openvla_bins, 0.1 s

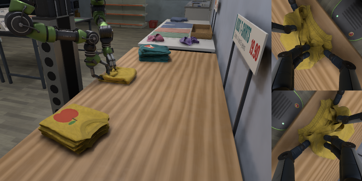R -192 -96 1223, 48 65 59, 72 -67 16, 36, tips 0 -27 145, 12 26 146, -12 26 146. L -157 -146 1324, 26 97 -3, -34 13 93, 36, tips 0 28 145, 12 -26 146, -12 -26 147. Base. Camera 504, 0 -89 -45

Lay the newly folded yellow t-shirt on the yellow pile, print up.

127 129 127 128 128 128 72 128 128 128 128 128 128 128 128 128 127 127 130 128 128 128 74 128 128 128 128 128 128 128 128 128 128 128 128
